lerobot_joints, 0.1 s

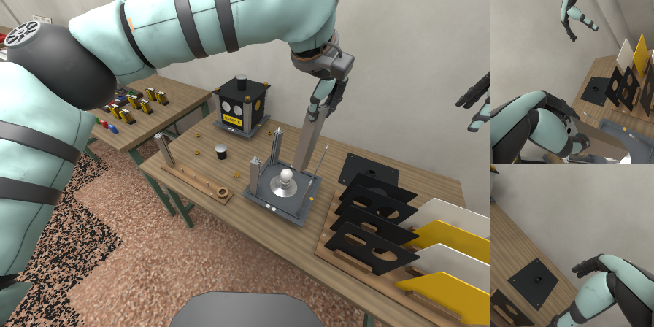R joints 90 104 -59 113 -131 106 -153, 442 -420 1206, 0 0 -100, 87 -50 0, 81, tips 13 -10 103, 18 89 104, 3 90 105. L joints 113 28 -66 84 114 -81 55, 450 -140 1197, 0 1 -100, -58 81 1, 24, tips 13 -21 104, 18 -57 106, 4 -58 105. Torso joints 268. Base. Head 2 42. Camera 129 1 1394, 67 3 -74, 3 -100 0
{"right_j1.pos": 90.4, "right_j2.pos": 104.5, "right_j3.pos": -58.7, "right_j4.pos": 113.4, "right_j5.pos": -130.7, "right_j6.pos": 106.3, "right_j7.pos": -152.5, "right_grip.pos": 100, "right_thumb_x.pos": 12.6, "right_thumb_y.pos": -10.3, "right_thumb_z.pos": 103.3, "right_index_x.pos": 17.8, "right_index_y.pos": 89.0, "right_index_z.pos": 104.3, "right_middle_x.pos": 3.4, "right_middle_y.pos": 89.6, "right_middle_z.pos": 105.3, "left_j1.pos": 113.4, "left_j2.pos": 27.9, "left_j3.pos": -66.3, "left_j4.pos": 84.4, "left_j5.pos": 113.6, "left_j6.pos": -81.4, "left_j7.pos": 54.7, "left_grip.pos": 30, "left_thumb_x.pos": 13.3, "left_thumb_y.pos": -20.9, "left_thumb_z.pos": 104.5, "left_index_x.pos": 18.3, "left_index_y.pos": -56.9, "left_index_z.pos": 105.5, "left_middle_x.pos": 3.7, "left_middle_y.pos": -57.8, "left_middle_z.pos": 105.1, "t1.pos": 267.6, "forward.pos": 0.0, "left.pos": 0.0, "turn_left.pos": 0.0, "pan.pos": 1.9, "tilt.pos": 41.8}

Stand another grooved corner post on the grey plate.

{"right_j1.pos": 90.4, "right_j2.pos": 104.5, "right_j3.pos": -58.7, "right_j4.pos": 113.4, "right_j5.pos": -130.8, "right_j6.pos": 106.4, "right_j7.pos": -152.5, "right_grip.pos": 100, "right_thumb_x.pos": 12.6, "right_thumb_y.pos": -10.3, "right_thumb_z.pos": 103.3, "right_index_x.pos": 17.8, "right_index_y.pos": 89.0, "right_index_z.pos": 104.3, "right_middle_x.pos": 3.4, "right_middle_y.pos": 89.6, "right_middle_z.pos": 105.3, "left_j1.pos": 119.6, "left_j2.pos": 25.1, "left_j3.pos": -72.5, "left_j4.pos": 85.4, "left_j5.pos": 109.6, "left_j6.pos": -81.9, "left_j7.pos": 74.8, "left_grip.pos": 11, "left_thumb_x.pos": 15.6, "left_thumb_y.pos": -41.0, "left_thumb_z.pos": 98.5, "left_index_x.pos": 17.4, "left_index_y.pos": -43.1, "left_index_z.pos": 101.5, "left_middle_x.pos": 3.8, "left_middle_y.pos": -52.2, "left_middle_z.pos": 103.2, "t1.pos": 267.6, "forward.pos": 0.1, "left.pos": 0.0, "turn_left.pos": 0.0, "pan.pos": 2.0, "tilt.pos": 41.8}
